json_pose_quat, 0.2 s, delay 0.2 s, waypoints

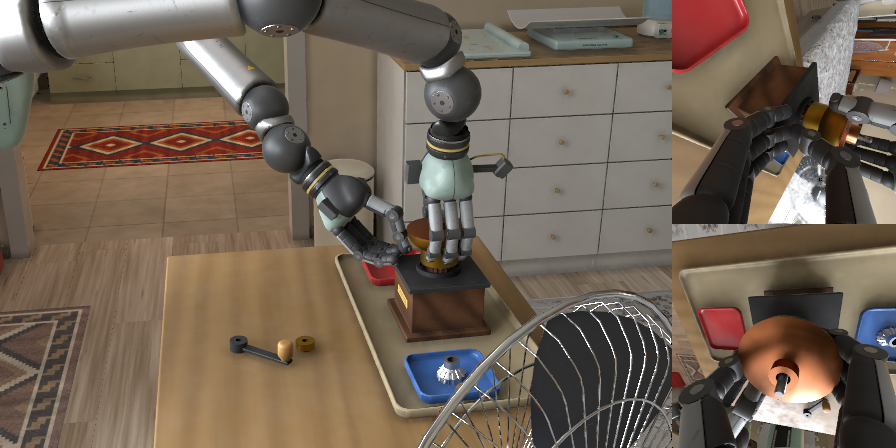R 662 -328 137, 5 17 -98, -26 -95 -18, 78, tips 0 -51 145, 23 37 145, 0 44 145, -23 36 145. L 622 -269 101, 50 -62 -61, 38 -48 79, 0, tips 0 16 144, 23 -1 145, 0 2 140, -23 -1 145. Base. Camera -12 -1372 663, 40 83 -38, 90 -44 -1
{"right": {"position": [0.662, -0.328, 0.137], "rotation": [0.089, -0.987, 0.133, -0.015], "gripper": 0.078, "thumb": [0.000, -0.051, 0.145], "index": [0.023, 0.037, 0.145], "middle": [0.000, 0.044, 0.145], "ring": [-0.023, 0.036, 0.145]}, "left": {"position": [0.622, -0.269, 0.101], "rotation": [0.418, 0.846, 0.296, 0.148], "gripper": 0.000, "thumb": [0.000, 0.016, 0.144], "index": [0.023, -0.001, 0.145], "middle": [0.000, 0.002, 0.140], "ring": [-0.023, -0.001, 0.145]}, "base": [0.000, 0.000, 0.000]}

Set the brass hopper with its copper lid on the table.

{"right": {"position": [0.663, -0.328, 0.200], "rotation": [0.088, -0.986, 0.139, -0.016], "gripper": 0.063, "thumb": [0.000, -0.014, 0.138], "index": [0.023, 0.021, 0.143], "middle": [0.000, 0.025, 0.144], "ring": [-0.023, 0.020, 0.143]}, "left": {"position": [0.622, -0.268, 0.093], "rotation": [0.411, 0.848, 0.301, 0.148], "gripper": 0.006, "thumb": [0.000, 0.013, 0.143], "index": [0.023, -0.003, 0.146], "middle": [0.000, -0.011, 0.146], "ring": [-0.023, -0.003, 0.146]}}
